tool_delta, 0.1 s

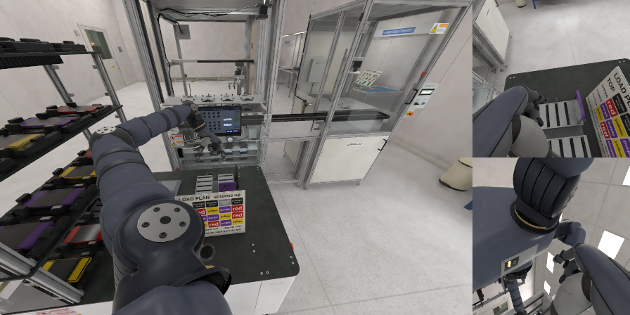R 226 289 -113, -64 15 75, -52 -80 -29, 70, tips 15 -12 123, 15 101 125, 6 43 74, -10 40 66, -21 39 60. L -109 401 575, -9 88 -46, -90 -27 -35, 71, tips 15 12 123, 15 -106 124, 7 -43 74, -10 -40 66, -21 -39 59. Base. Head 57 34. Camera 643, 0 57 82, 100 0 0

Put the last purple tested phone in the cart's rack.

R500500500500500500499t500500501i500504498m500500500r500500500l500500500 L516472512501510516499t500500500i500500500m500500500r500500500l499500500 B500500500
